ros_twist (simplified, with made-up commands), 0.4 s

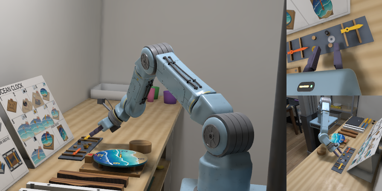R 561 -519 61, 77 -7 -63, -11 -99 -2, 37. Base. Camera 118 1311 534, 14 -98 -17, -99 -15 5

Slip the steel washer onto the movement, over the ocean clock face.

twist: {linear: {x: 0.026, y: -0.013, z: 0.001}, angular: {x: 0.07, y: 0.59, z: 0.00}}
gripper: {position: 0.037}
cmd_vel: {linear: {x: 0.000, y: 0.000}, angular: {z: 0.000}}
